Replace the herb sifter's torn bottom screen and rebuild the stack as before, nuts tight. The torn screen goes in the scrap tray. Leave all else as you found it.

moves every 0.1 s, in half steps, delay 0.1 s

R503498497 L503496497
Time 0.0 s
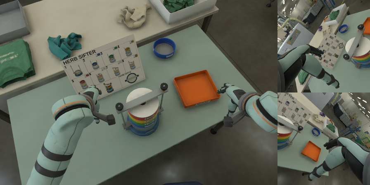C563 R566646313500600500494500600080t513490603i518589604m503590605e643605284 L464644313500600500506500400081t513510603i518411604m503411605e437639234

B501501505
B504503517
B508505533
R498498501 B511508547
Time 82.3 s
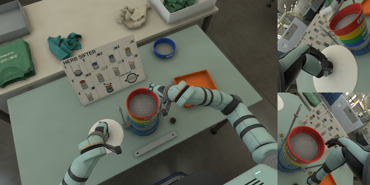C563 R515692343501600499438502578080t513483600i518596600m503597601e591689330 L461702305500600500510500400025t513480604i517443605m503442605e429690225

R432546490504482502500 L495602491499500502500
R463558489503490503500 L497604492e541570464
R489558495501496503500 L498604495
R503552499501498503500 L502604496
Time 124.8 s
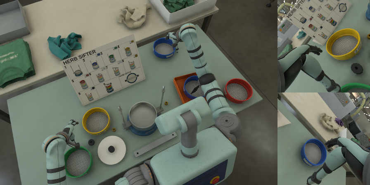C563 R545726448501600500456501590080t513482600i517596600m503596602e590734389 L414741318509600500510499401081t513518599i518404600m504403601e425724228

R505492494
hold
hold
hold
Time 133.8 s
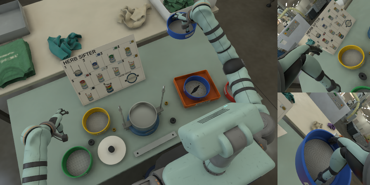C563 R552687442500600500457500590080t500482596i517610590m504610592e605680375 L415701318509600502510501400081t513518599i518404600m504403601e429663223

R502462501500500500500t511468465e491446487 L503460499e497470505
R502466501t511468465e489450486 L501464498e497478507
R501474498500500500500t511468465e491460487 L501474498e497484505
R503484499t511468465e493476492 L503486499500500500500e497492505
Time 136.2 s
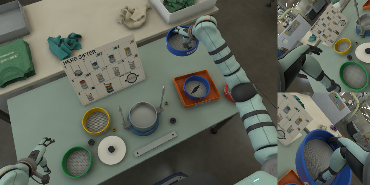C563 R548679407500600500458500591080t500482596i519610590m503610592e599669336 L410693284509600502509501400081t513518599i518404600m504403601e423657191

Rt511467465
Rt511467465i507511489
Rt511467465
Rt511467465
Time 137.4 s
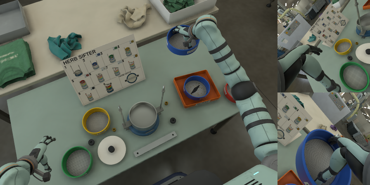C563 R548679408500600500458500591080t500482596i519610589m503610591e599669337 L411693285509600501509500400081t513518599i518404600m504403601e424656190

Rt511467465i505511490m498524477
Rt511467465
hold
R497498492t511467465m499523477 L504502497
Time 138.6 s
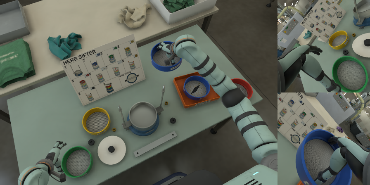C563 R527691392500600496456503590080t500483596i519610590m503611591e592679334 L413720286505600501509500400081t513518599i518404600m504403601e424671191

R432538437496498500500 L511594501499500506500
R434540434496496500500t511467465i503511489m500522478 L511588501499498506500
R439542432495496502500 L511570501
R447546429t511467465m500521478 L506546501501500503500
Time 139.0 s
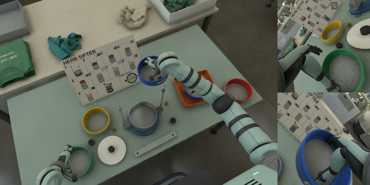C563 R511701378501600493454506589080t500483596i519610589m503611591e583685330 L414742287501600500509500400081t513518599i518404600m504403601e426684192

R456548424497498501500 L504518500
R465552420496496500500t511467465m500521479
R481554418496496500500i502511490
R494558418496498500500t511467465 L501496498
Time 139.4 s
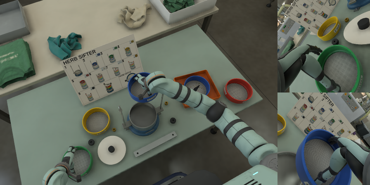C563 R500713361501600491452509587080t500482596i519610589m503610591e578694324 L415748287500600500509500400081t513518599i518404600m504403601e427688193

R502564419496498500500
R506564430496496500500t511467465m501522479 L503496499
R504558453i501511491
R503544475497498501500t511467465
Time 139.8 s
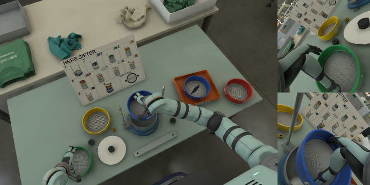C563 R499727344501599488450511586080t500482596i519610589m503610591e581706318 L415748287500600500509500400081t513518599i518404600m504403601e427688193

R505520489t511467465
R504502497498500499500
Rt511467465
Rm502522479
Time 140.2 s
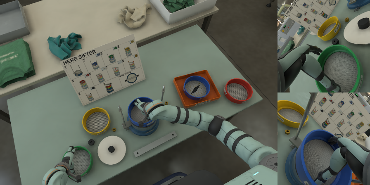C563 R499734341501599487450512586080t500482596i518610590m503610591e582709315 L415748287500600500509500400081t513518599i518404600m504403601e427688193

Rt511467465i501511489
R504500500499500502500 L504500497
R504512500497502505500t511467465 L505514498
R504518500497502507500 L507528499
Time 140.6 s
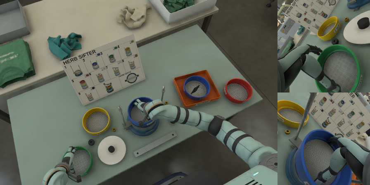C563 R499735341500599486450512586080t500482596i518610590m503610591e582709315 L415749287500600500509500400081t513518599i518404600m504403601e428689193

R504516502t511467465 L507536499
R501512503501500503500 L503538499
R499506502503500504500t511467465 L503534499
R501504503506500505500m503522480 L503524499
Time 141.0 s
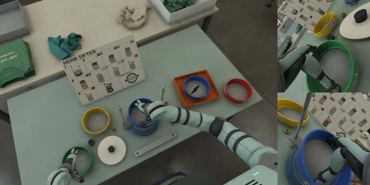C563 R499739341497599485450511586080t500482596i518610590m503610591e584711315 L415758287500600500509500400081t513518599i518404600m504403601e429694194

R503506499514498509500t511467465 L504512497
R504510495514498509500
R504504495508500506500t511467465 L503496499
Rt511467465
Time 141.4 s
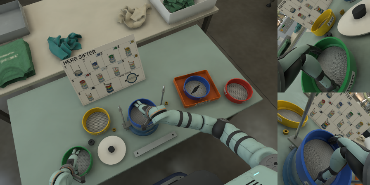C563 R499741341491599493449501586080t500483596i518610590m504611591e587713314 L416761287500600500509500400081t513518599i518404600m504403601e430696195

R503498499500500500500t511467465i500511490
Rt511467465
Rt512479488i500501500m501506497 Lt500503498i500496497m500496497
R503498504t512493500i500492507m500493506 Lt499508494i500491493m500491493
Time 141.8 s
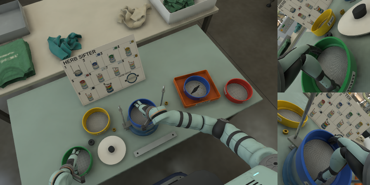C563 R499741341492599494449501586080t502482597i518610590m504610592e587713313 L416761287500600500509500400081t513519599i518403600m504402601e430696195

R504500506t511499502i500488509m500489508 L503496499500502500500t499512491i500487490m500487490
R502502505t509499501i500495503m499499500 Lt500509492
R502500505t504517506i499487505m500493501 Lt501509492m500489493
R504496506t504540507i499474506m500486502 Lt502512489i500496497m500488493
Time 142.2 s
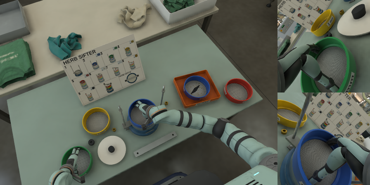C563 R499741343491599494449501586080t512482599i518601597m504602597e588713314 L415761287500600500509500400081t512521597i518393592m504397595e430696195

R505496504t505552504i499467507m500482504 Lt502514487m499487492
Rt505545498i499472504m500485504 Lt502516486i499496497m499486491
Rt499472492i501516498m500506502 Lt501518484i499495496m499485490
Rt497455489 Lt502519483m499484489
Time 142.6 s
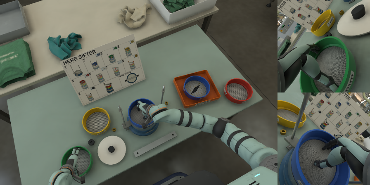C563 R500740343491599494449501586042t516525605i517572604m504587601e588713314 L416761287500600500508500400081t512521595i518393592m504397595e430696195

Rt496442485i501525496 Lt502521481i500494495m499483488
R503502499t498464483 Lt503522479m499481487
Rt500495498 Lt503524478i500493495m499480486
Rt500506503 Lt503525476i500493495m499479485
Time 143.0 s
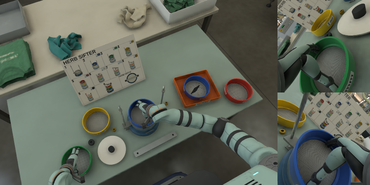C563 R499741344491599494449501586080t513473595i518596600m504596601e588713314 L415761287500600500508500400081t512521595i518393591m504397595e430696195

Rt500508503 Lt504526473i500492494m499478483
Rm499501500 Lt504528471m499477483
Rt500504502 Lt505529469m499476481
Rt500502501 Lt506530468i500491493m499476481
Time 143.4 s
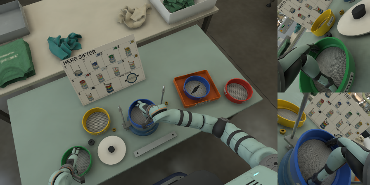C563 R499741344491599494449501586080t513481598i518597600m503598601e588713314 L416761287500600500508500400081t510521596i518393591m504396594e430696195

R503494499m500499500 L503492499t507530467m499475479
R503478499e498490510 L503474499t507530466i500490492m499474478
R503456499 L503452499m499473477
R503442499 L503442499t507530465i501489491m499472476
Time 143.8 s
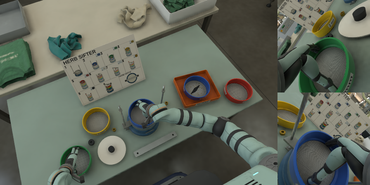C563 R499737344491599494449501586080t513482599i518597600m503597601e587711316 L416756287500600500508500400081t507521596i517392591m504395594e429693194

R505434498500498500500 L503444499t507530465i501489491m499472475e491476496
R506416501501494498500 L503464499t510531466m499472475
R510402502502492496500 L503484499i502489491m499473475
R519396507504490495500 Li503489491m499473475
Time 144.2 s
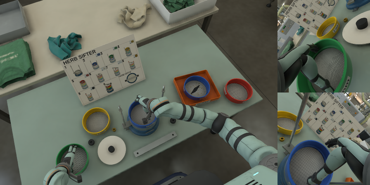C563 R500719344492600494446501584080t513482599i518597600m503597601e585706319 L416749287500600500508500400081t501519596i516391590m503392593e428689193

R532396513504488495500 Li503489491
R549406518502490496500 L503496499t512532465
R565420526502490496500 Lt512533465i504489491
R581444534502490496500 Lt513533465
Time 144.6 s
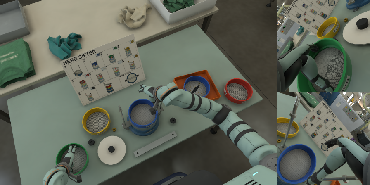C563 R508701347495600496440500580080t513482599i518597600m503597601e586699324 L415749287500600500508500400081t500518596i516390590m503390593e428689193

R594466539502492496500 Lt513533465i504489490m500476475
R599488539502492496500 Lt513533465
R600504540502490496500 Li505489490
R602514537502490496500 Lt513533465m499477476
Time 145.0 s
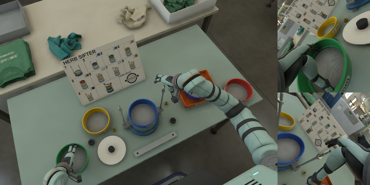C563 R528695356497600498435500576080t513482599i518597600m503597601e600696328 L416749287500600500508500400081t501517596i517390590m504390592e428689193

R601522534504492497500e575524477
R600526531504492497500e569530470 Lt513534465
R599530529502494496500e565526469 Li505489490
R597534528501496498500e563526465 Lt513534465
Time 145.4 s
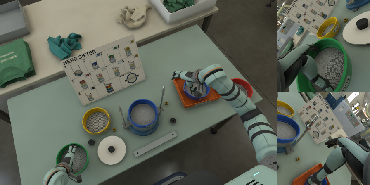C563 R553702365499600500429499571080t513482599i518597600m503597601e622703322 L416749287500600500508500400081t501517596i517390590m504390592e428689193

R598536526e558524461 Lm498477477
R597538523e552524460 Lt513534465i506490490
R597540523e545522459
R595542522e539520459
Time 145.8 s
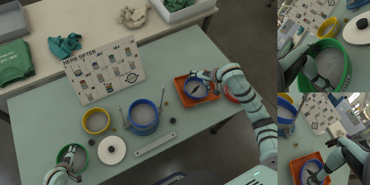C563 R571710370499600500428499570080t513482599i518597600m503597601e632707315 L416749287500600500508500400081t501517597i517390589m504390592e428689193

R594542520e534518461 Lt512533465m497478477
R595544518e528518463
R595546518e525516465 Lt512533465
R593546519e521512470 Lt513533465m496477477
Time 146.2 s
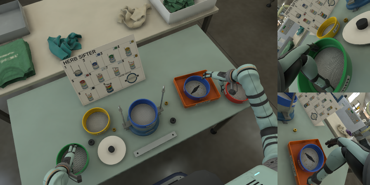C563 R592720375499600500428499570080t513482599i518597600m503597601e640712305 L416749287500600500508500400081t501517596i518390589m505391592e428689193

R593546519e516508474
R594546517e514506480 Lt513534465
R594548517e509504485 Lm495477477
R591548518e506502492 Lt513534465i505490492m495476477
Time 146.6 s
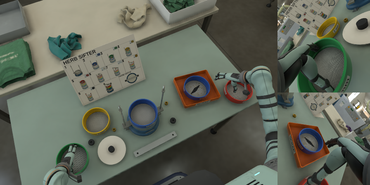C563 R613731379499600500429499570080t513482599i518597600m503597601e645714299 L416749287500600500508500400081t501517596i518390589m504391592e428689193

R591548518e505498498
R591548518e504494506 Lt513533465
R586548518
R569542512 Lt512534465i506490492
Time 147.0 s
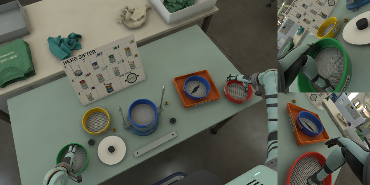C563 R634742383498600500429499570080t513482599i518597600m503597601e646713298 L416749287500600500508500400081t501517597i517390589m504390592e428689193

R547532509 Lt513534465m495476476
R524516505
hold
Lt512534464i507490491
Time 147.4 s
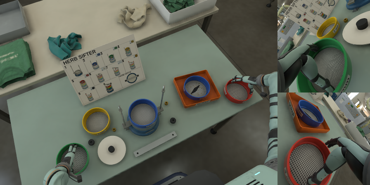C563 R643749385499600500429499570080t513482599i518597600m503597601e646711300 L416749287500600500508500400081t501517597i517390590m504390592e428689193

Lt512534464
Lt513534464i508490491
Lt513534464
Lt513534464
R499496497 Lt513534464i509490491
Lt513534464
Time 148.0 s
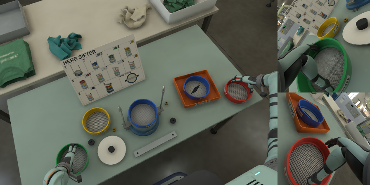C563 R642748385499600500429499570080t513482599i518597600m503597601e646711300 L416749287500600500508500400081t501517597i517390590m504390592e428689193

Lt513534464
Lt513534464i509491491m494477476
Lt513534464
L503484499t513534465i510491492
L504460500
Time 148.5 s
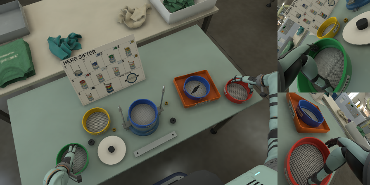C563 R642748385499600500429499570080t513482599i518597600m503597601e646712300 L416749287500600500508500400081t501517597i517390589m504390592e428689193

L513434501498500499500t513534465
L528412506
L541404512498500499500t513534464i510491492
L551404515496500498500t513534464
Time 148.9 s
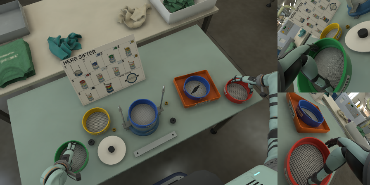C563 R642748385499600500429499570080t513482599i518597600m503597601e646712300 L419736288500600499509499400081t501517597i517390590m504390592e425681193

L559410516497500496500t513534465
L565414517
L569418519499500497500t513534465
L572420520497500496500
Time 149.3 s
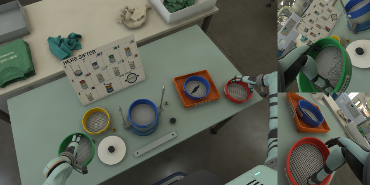C563 R642748385499600500429500570080t513482599i518597600m503597601e646712300 L431717292501600498509498400081t501517597i519390590m503390592e423671196

L576422522497500496500t513534465
L578426523i507491492
L578430523499500497500
L579430526497500496500t512534464i506491491m496476476
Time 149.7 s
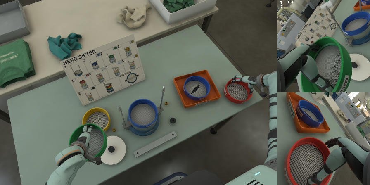C563 R642748385500600500429500570080t513482599i518597600m503597601e646712300 L448700297503600496509495401081t501517597i520390590m502390591e421666207

L579432530t512534464i505491491
L578432532499500497500t513534464
L576434535499500497500t513534465i504490492m497477476
L576436540499500497500i503490492m498477476e526474596
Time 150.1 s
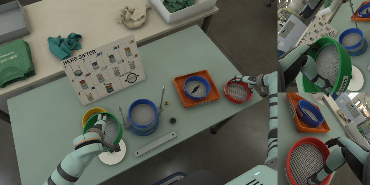C563 R642748385500600500429500570080t513482599i518597600m503597601e646712300 L465686304504600494510493401081t501517597i520390589m502389591e422660226

L576440546499500497500t513534464
L573444552499500497500t513534465i503490492m499477477
L569448561499500497500i502490492
L565454568t513534465i502490491
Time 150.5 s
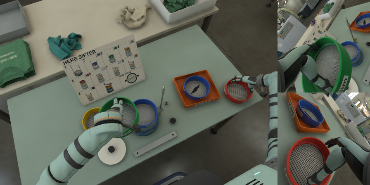C563 R642748385499600500429500570080t513482599i518597600m503597601e646712300 L482673315506599492510491401081t501517597i520390590m502389591e430652247

L559476572499500497500m500478477
L554510574500500496500t513534465i502490490
L543544564i501490490m501478477e550540559
L531574547502500496500t513534464m502478477e534564540
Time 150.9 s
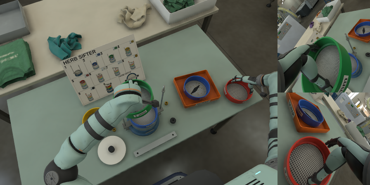C563 R642749385499600500429499570080t513482599i518597600m503597601e646712300 L496669331508599489510489401081t501517597i520390590m501389591e443648264

L521592532t513534465i500490491
R499494497 L513600519501500498500
R499494497 L507602512499500497500t513534465i499490491m503478478
L505606509
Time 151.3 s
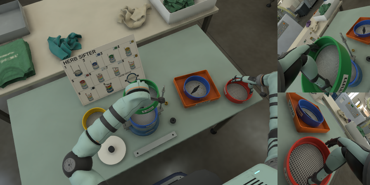C563 R642748385499600500429500570080t513482599i518597600m503597601e647712300 L502691340509599488510487401081t501517597i520390589m502389591e449665271

L502608505499500497500t513534465
L499608502i499491492m503478479
L498594499501500498500t513534465m503478479
L497574496i499491492m503478479
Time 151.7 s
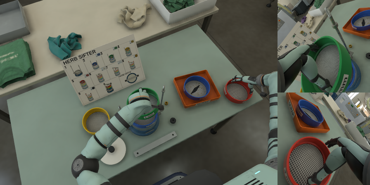C563 R642748385499600500429499570080t513482599i518597600m503597601e647712300 L503712342510599487510486402081t501517596i519389589m503389591e450676270

L495546496501498498500t513534465i499491492
L497518496
Li499492492
L500498496t513534465m502478480
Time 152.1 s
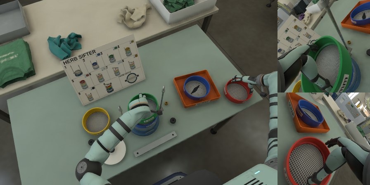C563 R642748385499600500429499570080t513482599i518597600m503597601e647712300 L503723342511598487510486402081t501517597i518389589m504389591e451683268

Li499492493
hold
Lt512533465
L497496496501502507500i500493494
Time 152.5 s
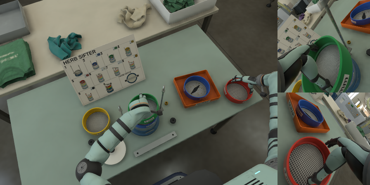C563 R642748385499600500429499570080t513482599i518597600m503597601e647712300 L503723342511598487510486402081t502518597i517389589m504389592e451683268

L496496498502504519500t512533465m501479479
L496498498503506528500
L497500496503506528500t513533465i501493494
L497508496503504521500t513533465m500479479
